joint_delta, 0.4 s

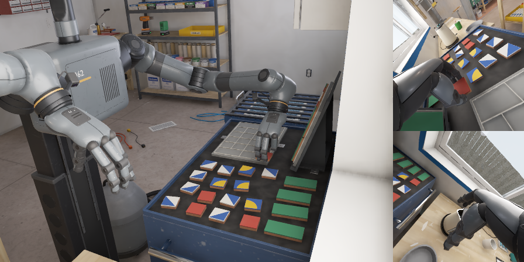R joints 55 138 -56 130 -67 42 -165, 418 -331 272, 0 0 -100, 100 0 0, 96, tips 17 -13 122, 29 106 123, 6 107 125, -18 107 121. L joints 36 46 -24 87 93 -85 -61, 577 208 59, -3 -6 -100, -1 100 -6, 40, tips 16 -18 124, 26 -74 124, 6 -75 125, -13 -41 57. Torso joints 781. Base. Camera 844 -728 597, -43 80 -42, 89 45 -7

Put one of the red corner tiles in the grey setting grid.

R500500500499500500499500t500500500 L449567549471570460414485t501491499i500504500m500505499r500499499 B500500500
